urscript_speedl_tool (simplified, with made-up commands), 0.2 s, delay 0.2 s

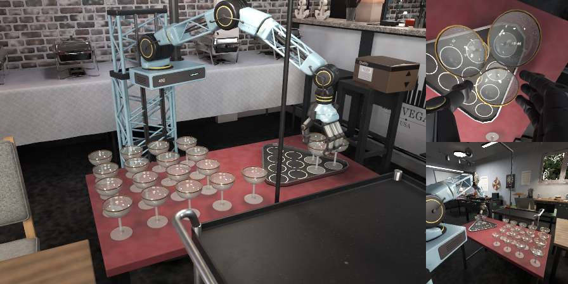R 423 568 1316, 0 100 0, 62 0 -79, 102, tips 0 -63 176, 30 55 178, 0 62 178, -30 54 178. Base. Camera 689, 0 39 92, 100 1 0

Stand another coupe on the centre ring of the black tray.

speedl(in_tool([-0.155, -0.001, -0.056, -0.01, 0.01, 0.26]), a=5)
rq_move(83)
set_thumb([0.000, 0.000, 0.000])
set_index([0.000, 0.000, 0.000])
set_middle([0.000, 0.000, 0.000])
set_ring([0.000, 0.000, 0.000])
set_base([0.000, 0.000, 0.00])
